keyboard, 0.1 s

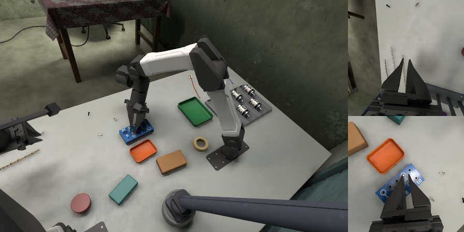R -56 596 399, -13 83 -54, -97 -22 -10, 13. L -300 497 279, -4 93 37, 44 35 -83, 13. Camera 1440, 13 77 63, 99 -16 0

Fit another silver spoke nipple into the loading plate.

R> a5 r2 w5 i6 q3 j3
